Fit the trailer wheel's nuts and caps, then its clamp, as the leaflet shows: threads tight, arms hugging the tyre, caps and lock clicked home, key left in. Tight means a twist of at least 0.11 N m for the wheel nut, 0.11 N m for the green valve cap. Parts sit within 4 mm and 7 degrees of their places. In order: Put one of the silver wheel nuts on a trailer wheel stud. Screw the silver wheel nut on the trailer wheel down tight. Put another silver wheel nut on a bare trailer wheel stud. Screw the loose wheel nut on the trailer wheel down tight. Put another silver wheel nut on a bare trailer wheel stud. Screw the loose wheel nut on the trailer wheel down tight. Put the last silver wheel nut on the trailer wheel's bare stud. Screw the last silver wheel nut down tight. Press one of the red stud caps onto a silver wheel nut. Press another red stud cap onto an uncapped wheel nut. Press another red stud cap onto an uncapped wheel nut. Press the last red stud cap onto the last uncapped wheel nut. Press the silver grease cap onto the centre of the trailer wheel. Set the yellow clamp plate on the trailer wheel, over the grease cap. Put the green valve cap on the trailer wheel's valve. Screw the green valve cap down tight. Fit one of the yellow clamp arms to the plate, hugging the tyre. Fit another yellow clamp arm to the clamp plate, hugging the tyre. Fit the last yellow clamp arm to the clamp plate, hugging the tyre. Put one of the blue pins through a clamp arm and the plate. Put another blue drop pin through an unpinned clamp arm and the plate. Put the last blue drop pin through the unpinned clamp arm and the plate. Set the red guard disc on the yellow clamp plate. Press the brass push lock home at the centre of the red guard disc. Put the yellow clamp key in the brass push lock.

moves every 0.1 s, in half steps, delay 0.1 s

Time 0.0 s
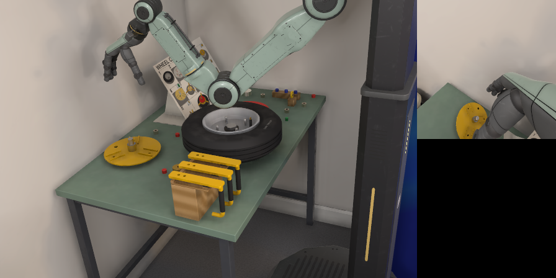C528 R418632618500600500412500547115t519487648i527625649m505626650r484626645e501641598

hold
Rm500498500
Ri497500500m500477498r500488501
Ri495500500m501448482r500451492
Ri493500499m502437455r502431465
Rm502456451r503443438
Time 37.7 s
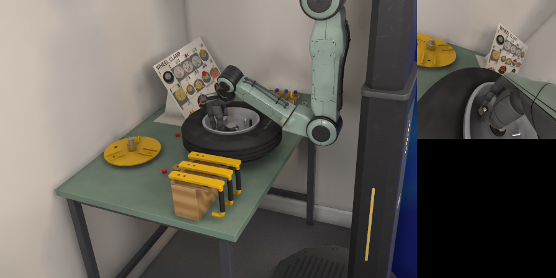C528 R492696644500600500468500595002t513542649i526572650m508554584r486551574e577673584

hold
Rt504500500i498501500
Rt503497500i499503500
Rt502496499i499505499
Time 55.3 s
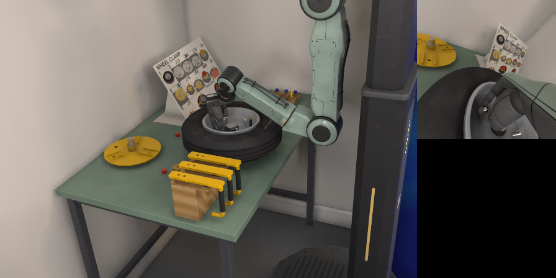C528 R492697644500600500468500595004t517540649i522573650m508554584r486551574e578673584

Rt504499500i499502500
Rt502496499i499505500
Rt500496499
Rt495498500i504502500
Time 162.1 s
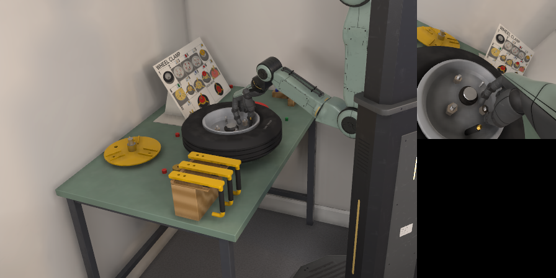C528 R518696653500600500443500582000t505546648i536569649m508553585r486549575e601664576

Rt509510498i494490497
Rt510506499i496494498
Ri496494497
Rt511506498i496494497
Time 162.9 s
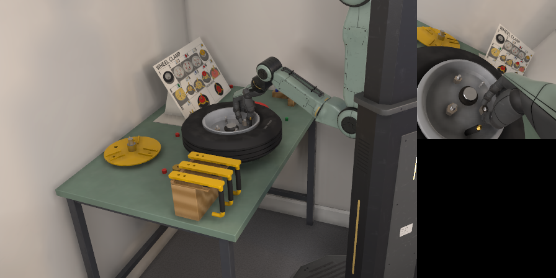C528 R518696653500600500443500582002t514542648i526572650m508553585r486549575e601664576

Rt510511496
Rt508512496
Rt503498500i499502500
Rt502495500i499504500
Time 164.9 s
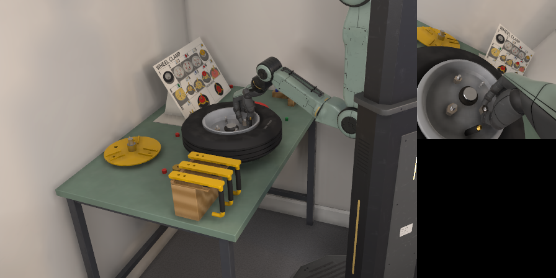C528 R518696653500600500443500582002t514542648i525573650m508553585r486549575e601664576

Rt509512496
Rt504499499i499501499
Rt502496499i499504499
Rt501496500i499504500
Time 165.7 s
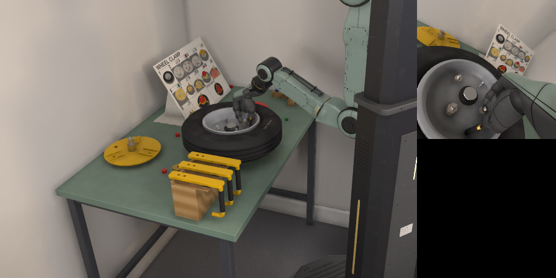C528 R518696653500600500443500582008t514538648i528577650m508553585r486549575e601664576

Rt494508500i505492500
Rt503510499i498491498
Rt509511499i495489497
Rt510507500i495493498
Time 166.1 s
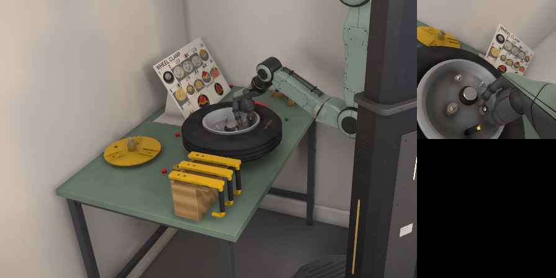C528 R518696653500600500443500582000t506547648i534567649m508553585r486549575e601664576

Rt510506499
Rt510506499i496494498
Rt511506498i496494497
Rt511507497i495493496
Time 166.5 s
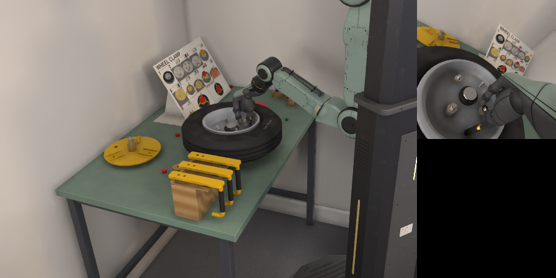C528 R518696653500600500443500582000t509545649i531569650m508553585r486549575e601664576

Rt511508497i494493496
Rt511509497i494492497
Rt511510497i495491497
Rt510511496
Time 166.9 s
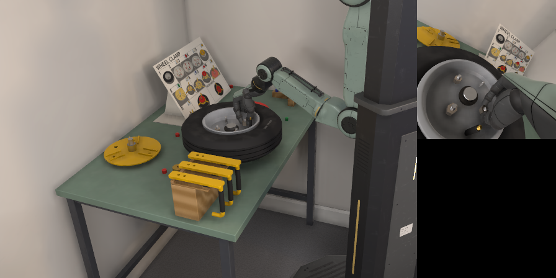C528 R518696653500600500443500582003t516541649i523574650m508553585r486549575e601664576

Rt504500500i498500500
Rt502498500i499502500
Rt501496500i499504500
Rt499497499i501503499
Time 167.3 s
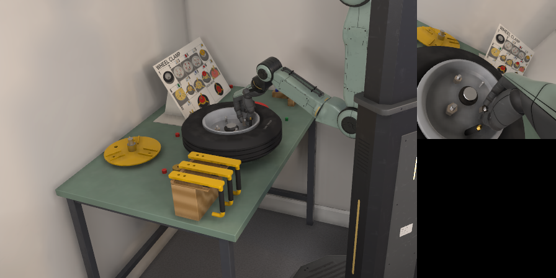C528 R518696653500600500443500582007t521539649i521576650m508553585r486549575e601664576

Rt493499499i507501499
Rt487503500i513497500
Rt485507500i513493500
Rt491508500i508492500
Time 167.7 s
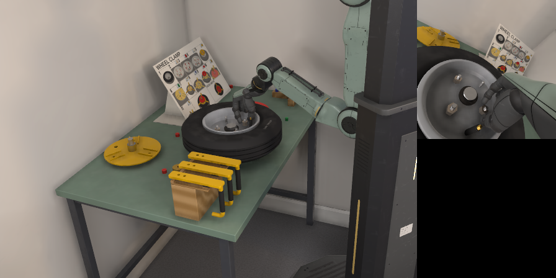C528 R518696653500600500443500582007t510539648i531576650m508553585r486549575e601664576

Rt500509499i501492499
Rt507510499i495490498
Rt509511499i494490497
Rt510506500i496494498
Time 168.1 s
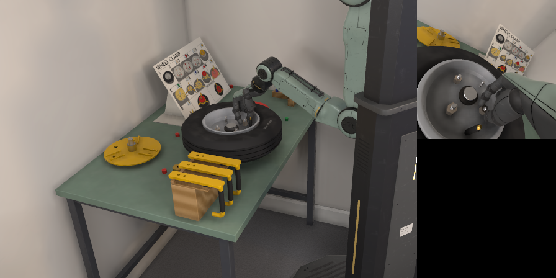C528 R518696653500600500443500582000t507547648i534567649m508553585r486549575e601664576

Rt510506499
Rt511506498i496494497
Rt511507498i495494497
Rt511507497i494493497
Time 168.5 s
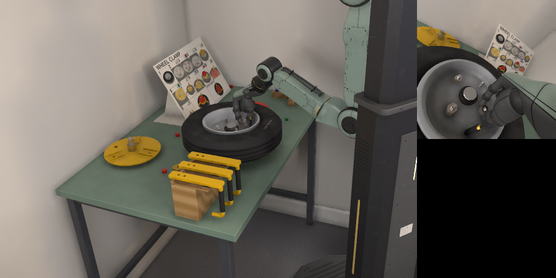C528 R518696653500600500443500582000t510545648i531569650m508553585r486549575e601664576

Rt511508497i494492497
Rt512510496i495491496
Ri497490496
Rt509512496i499490497
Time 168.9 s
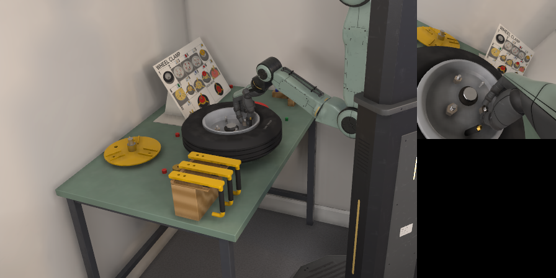C528 R518696653500600500443500582003t518541648i523574650m508553585r486549575e601664576

Rt503499500i498501500
Rt502496500i499504500
Rt500496500i499504500
Rt495497500i504502500
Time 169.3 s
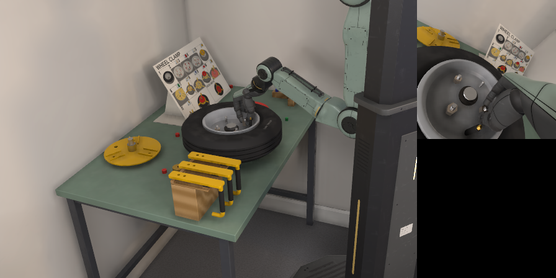C528 R518696653500600500443500582008t521538648i521577650m508553585r486549575e601664576

Rt488501500i510499500
Rt485506500i513494500
Rt488508500i511493500
Rt497509499i504492499
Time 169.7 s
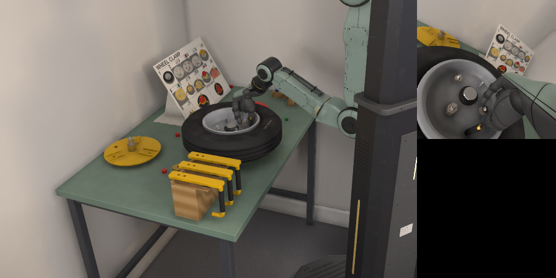C528 R518696653500600500443500582004t507540649i533574650m508553585r486549575e601664576

Rt505510499i498491498
Rt509511498i494489497
Rt510507500i495493498
Rt510506499i496494498
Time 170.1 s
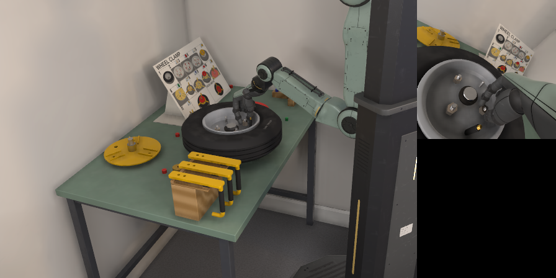C528 R518696653500600500443500582000t507547648i533567649m508553585r486549575e601664576

Rt510506499
Rt511507498i496494497
Rt511507497i495494496
Rt512508497i494493497
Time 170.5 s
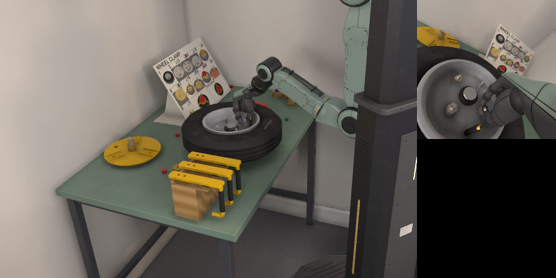C528 R518696653500600500443500582000t511544648i530571650m508553585r486549575e601664576

Rt511509497i494492497
Rt511510497i495491497
Rt510511496
Rt504500500i498500500
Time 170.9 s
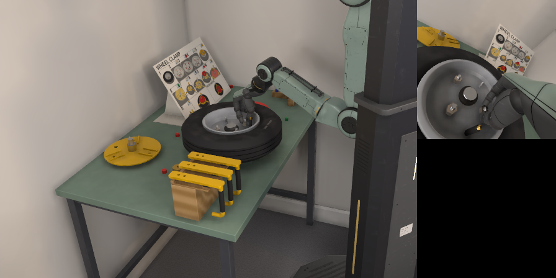C528 R518696653500600500443500582003t519541649i521574650m508553585r486549575e601664576

Rt502497500i499503500
Rt501496500i500504500
Rt497497499i502503499
Rt491500499i508500499
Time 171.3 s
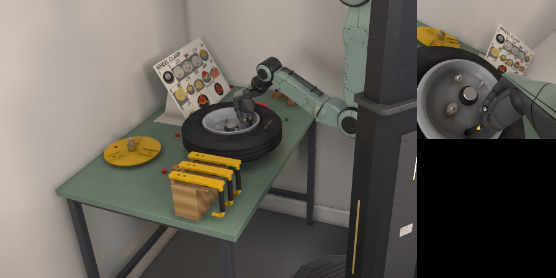C528 R518696653500600500443500582008t521538649i521577650m508553585r486549575e601664576

Rt486504500i513496500
Rt487507500i513493500
Rt493508500i507493500
Rt501509499i499491499
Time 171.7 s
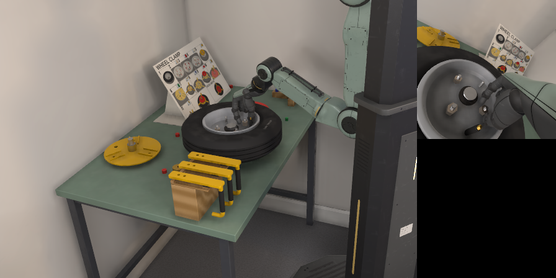C528 R518696653500600500443500582000t505543648i537571649m508553585r486549575e601664576

Rt508511499i495489498
Rt509510498i494490497
Rt510506500i496494498
Rt510506499i496494497
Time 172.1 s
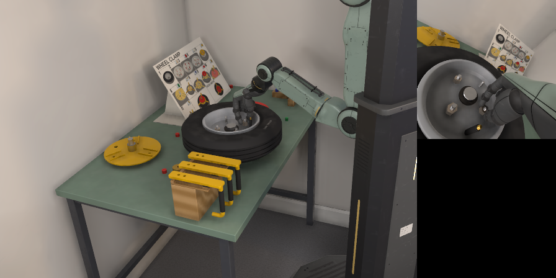C528 R518696653500600500443500582000t507547648i533567650m508553585r486549575e601664576

Rt511506498i496494497
R500502500t511507498i495494497
Rt511507497i494493497
Rt512509497i494492497
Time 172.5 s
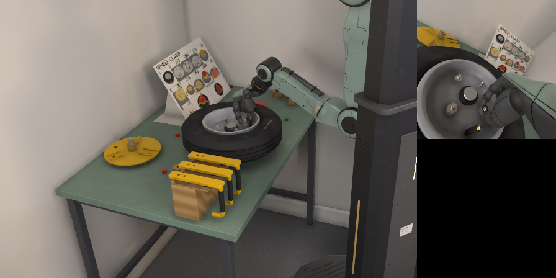C528 R518696653500600500443500582000t511543648i528571650m508553585r486549575e601664576

Rt512510497i495491497
Rt511511496
hold
Rt503498499i499502499
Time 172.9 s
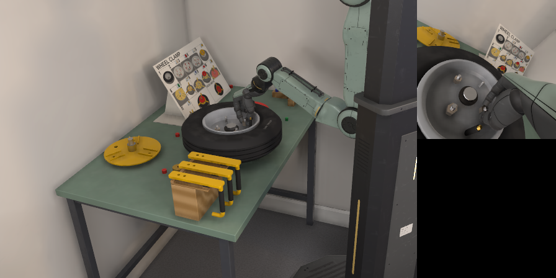C528 R518696653500600500443500582003t520541648i522574650m508553585r486549575e601664576

Rt501496500i499505500
Rt499496500
Rt493498500i505502500
Rt487502500i511497500
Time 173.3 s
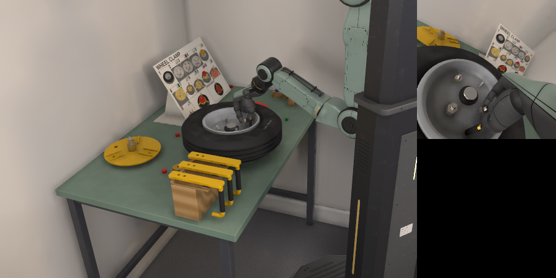C528 R518696653500600500443500582009t520537648i521578650m508553585r486549575e601664576

Rt485507500i513493500
Rt490508500i509492499
Rt498509500i502492499
Rt506510499i497491498
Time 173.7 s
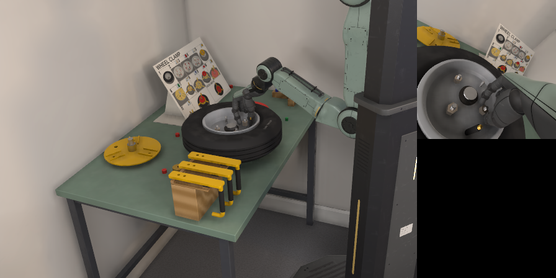C528 R518696653500600500443500582000t504544648i536571650m508553585r486549575e601664576

Rt510511498i495490497
Rt510506499i496493498
Rt510505499i496494498
Rt510506499i495494498
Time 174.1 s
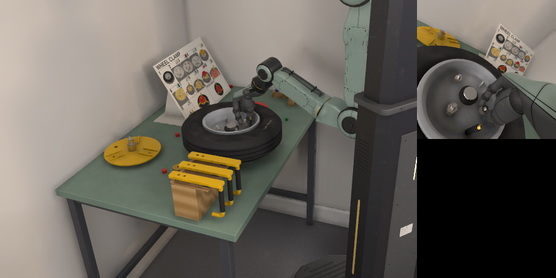C528 R518696653500600500443500582000t508546648i533568650m508553585r486549575e601664576

Rt510506498i495494497
Rt511507497i495493496
Rt512508497i495493496
Rt512510497i495491497
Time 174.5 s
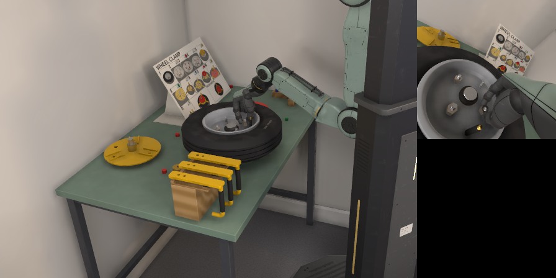C528 R518696653500600500443500582001t513542648i527572650m508553585r486549575e601664576

Rt511511497i496490497
hold
Rt503499500i498501500
Rt502496499i499503499
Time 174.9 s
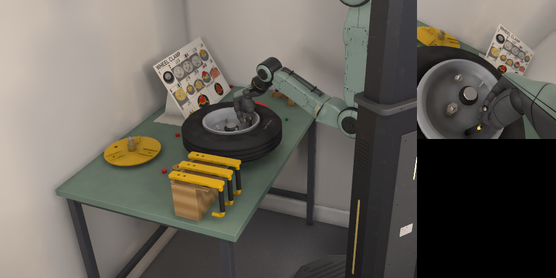C528 R518696653500600500443500582004t520541649i521575650m508553585r486549575e601664576

Rt501496499i499504499
Rt496497500i503503500
Rt489500500i509500500
Rt486505500i514495500
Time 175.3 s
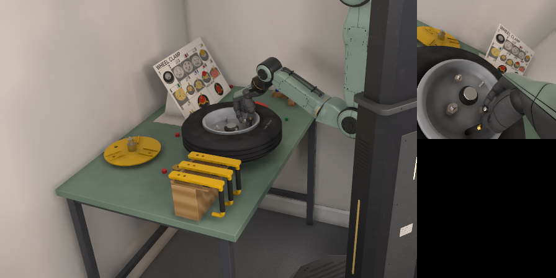C528 R518696653500600500443500582010t516537648i525578650m508553585r486549575e601664576

Rt487508500i512492500
Rt495509500i505492500
Rt503510499i498491498
Rt509511498i494489497
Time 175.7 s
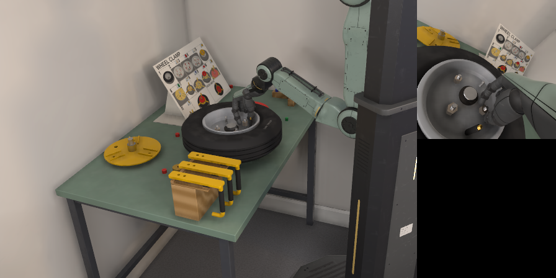C528 R518696653500600500443500582000t505545648i536570650m508553585r486549575e601664576

Rt510507499i495493498
Rt510506499
Rt510506499i496494498
Rt510507498i496494497
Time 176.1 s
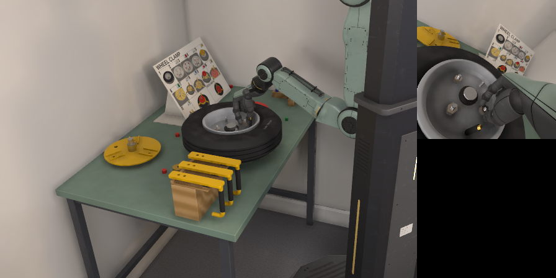C528 R518696653500600500443500582000t509545648i532569650m508553585r486549575e601664576

Rt511507498i495494497
Rt512508497i495493497
Rt512509497i495492497
Rt511510496i495491496
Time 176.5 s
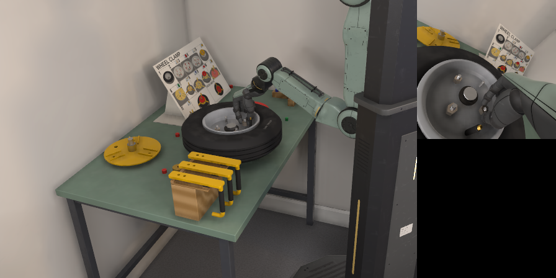C528 R518696653500600500443500582001t513542649i527572650m508553585r486549575e601664576

Rt510511496
Rt504500500i497500500
Rt502498500i499502500
Rt501496500i500504500
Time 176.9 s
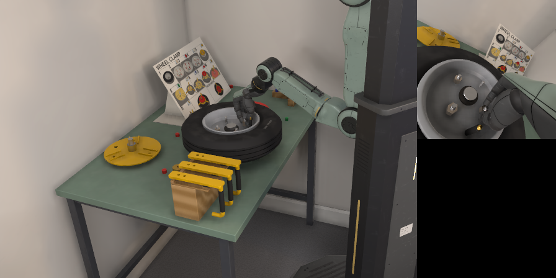C528 R518696653500600500443500582006t520540649i521576650m508553585r486549575e601664576

Rt499497499i502503499
Rt493499500i507501500
Rt487503500i512497500
Rt485507500i513493500
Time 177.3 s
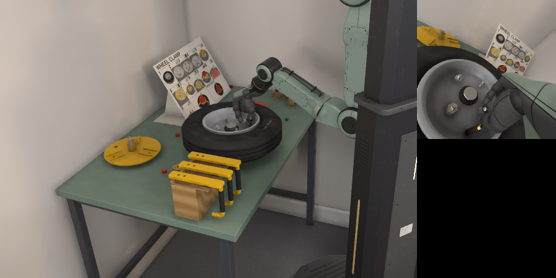C528 R518696653500600500443500582008t513538648i529577650m508553585r486549575e601664576

Rt491508500i508492500
Rt500509499i501492499
Rt507510499i495490498
Rt509511498i494489497
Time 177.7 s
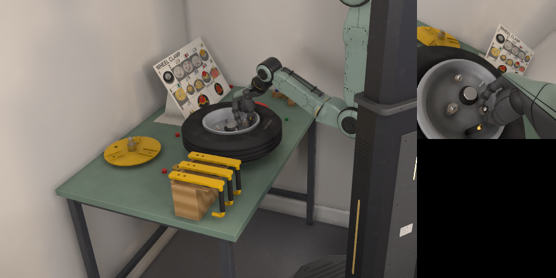C528 R518696653500600500443500582000t507547648i534567649m508553585r486549575e601664576

Rt510506499i496494498
Ri496494498
Rt511506499
Rt511507498i495494497
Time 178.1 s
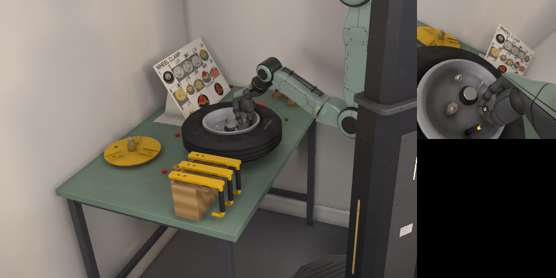C528 R518696653500600500443500582000t509545648i532569650m508553585r486549575e601664576

Rt511508497i494494496
Rt512509497i494493496
Rt511510497i495491497
Rt511511496i497490497
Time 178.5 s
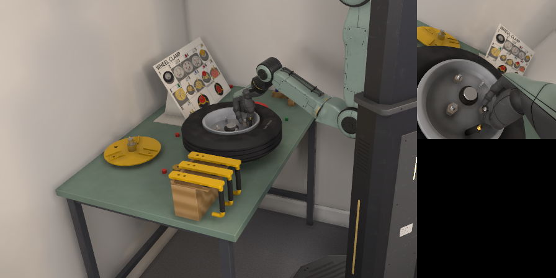C528 R518696653500600500443500582002t514542649i525573650m508553585r486549575e601664576

hold
Rt503499500i498501500
Rt501496500i498504500
Rt500496500i499504500
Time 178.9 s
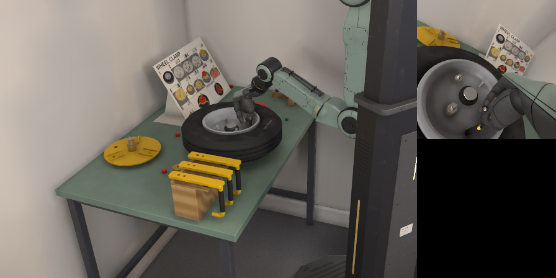C528 R518696653500600500443500582006t521539649i521576650m508553585r486549575e601664576

Rt495497499i504502499
Rt489501500i511499500
Rt486506500i514494500
Rt488508500i511493500
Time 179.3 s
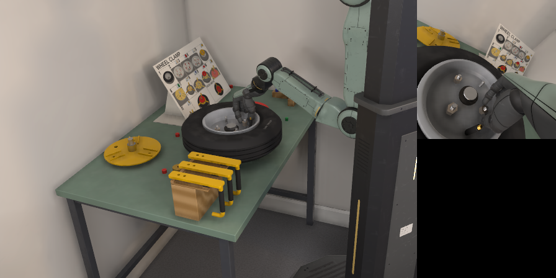C528 R518696653500600500443500582007t510539649i532576650m508553585r486549575e601664576

Rt496509499i504492499
Rt504510499i497491498
Rt509511499i494489497
Rt510506500i495493499
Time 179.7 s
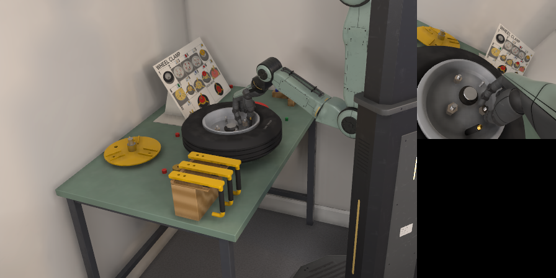C528 R518696653500600500443500582000t507547648i534567649m508553585r486549575e601664576

Rt510506499i496494498
Rt510506499
R500502500t511507498i496494497
Rt511507497i494494496
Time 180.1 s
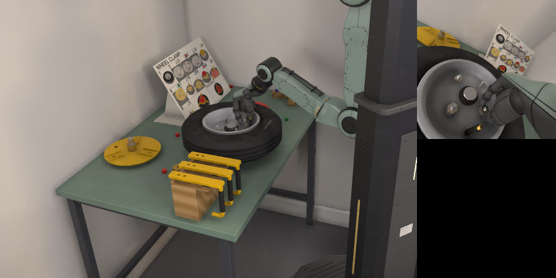C528 R518696653500600500443500582000t509545649i532569650m508553585r486549575e601664576

Rt512508497i494493497
Rt512509497i495492497
Rt511510497i496490497
Rt510511496
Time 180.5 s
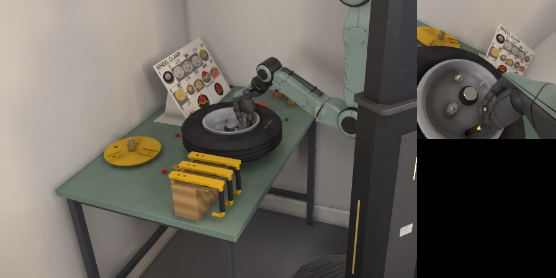C528 R518696653500600500443500582003t516541649i524573650m508553585r486549575e601664576

Rt504500500i498501500
Rt502497500i499503500
Rt501496499i499504499
Rt498497499i502503499
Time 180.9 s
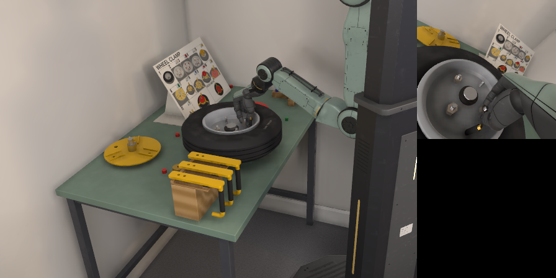C528 R518696653500600500443500582007t521539649i521576650m508553585r486549575e601664576

Rt491499500i508500500
Rt486504500i513496500
Rt486508500i513493500
Rt493509500i507492500
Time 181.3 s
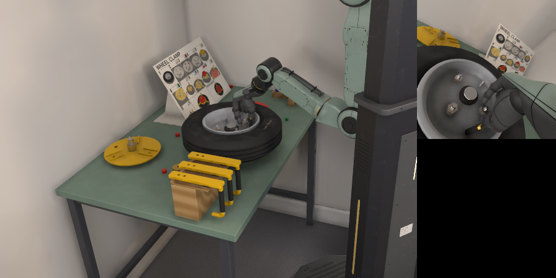C528 R518696653500600500443500582004t507541648i534574650m508553585r486549575e601664576

Rt501509500i499491499
Rt507510499i494489498
Rt509510498i494490497
Rt510506499i496494498
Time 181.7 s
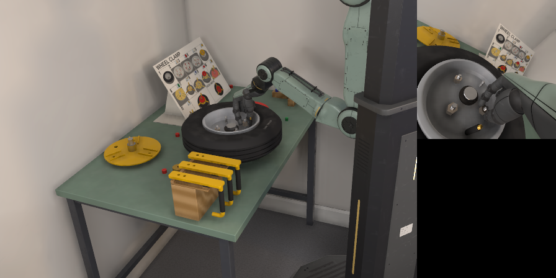C528 R518696653500600500443500582000t507547648i533567650m508553585r486549575e601664576

Ri496494497
Rt511506498i496494497
Rt511507498i495494497
Rt512508497i495493497
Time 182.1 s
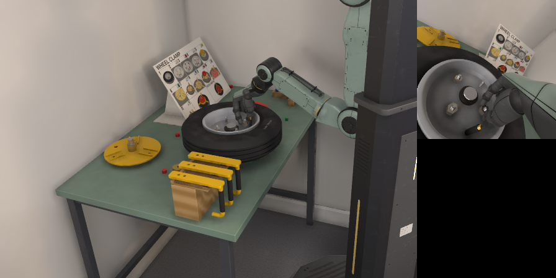C528 R518696653500600500443500582000t510544648i530570650m508553585r486549575e601664576

Rt512509497i495492497
Rt511510496i495491496
Rt510511496
hold
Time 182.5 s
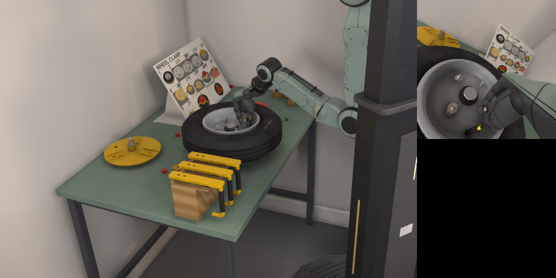C528 R518696653500600500443500582003t517541648i523574650m508553585r486549575e601664576

Rt503498500i499502500
Rt502495500i499504500
Rt500496500i500504500
Rt493498500i505502500
